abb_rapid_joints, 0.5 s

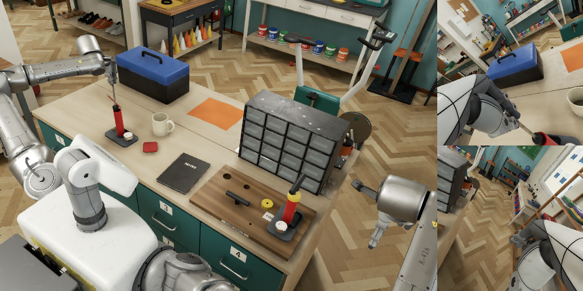R joints 50 125 -41 95 -72 66 -161, 463 -578 363, 0 0 -100, 93 -36 0, 104, tips 9 -10 133, 25 112 135, 7 113 135, -11 113 131. L joints 113 98 -106 104 77 -65 59, 629 571 314, 5 3 -100, -88 -47 -5, 0, tips 18 -45 134, 26 -57 136, 7 -54 135, -11 -44 65. Torso joints 707. Base. Camera -200 -466 1026, 67 39 -64, 54 -84 6
T_ROB_R: MoveAbsJ [50.5,124.9,-41.4,94.8,-71.8,65.5,-161.2], vmax, fine, tool0;
T_ROB_R: g_MoveTo 103.7;
T_ROB_R: Set_thumb [8.8,-10.0,133.1];
T_ROB_R: Set_index [24.9,112.3,134.9];
T_ROB_R: Set_middle [6.5,112.7,135.3];
T_ROB_R: Set_ring [-11.4,113.1,131.3];
T_ROB_L: MoveAbsJ [112.8,98.3,-106.3,103.7,77.0,-65.0,59.1], vmax, fine, tool0;
T_ROB_L: g_MoveTo 0.0;
T_ROB_L: Set_thumb [17.6,-45.2,134.5];
T_ROB_L: Set_index [26.1,-57.1,135.9];
T_ROB_L: Set_middle [6.7,-54.2,134.7];
T_ROB_L: Set_ring [-10.8,-44.3,64.5];
Set_torso [707.2];
Set_base [0.0,0.0,0.0];

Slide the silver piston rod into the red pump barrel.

T_ROB_L: MoveAbsJ [111.9,98.2,-106.4,105.0,75.9,-64.4,60.9], vmax, fine, tool0;
T_ROB_L: Set_thumb [18.4,-49.8,133.1];
T_ROB_L: Set_index [24.6,-53.1,134.6];
T_ROB_L: Set_middle [6.6,-52.7,134.0];
T_ROB_L: Set_ring [-10.8,-44.4,64.5];
Set_base [-0.1,-0.1,0.0];
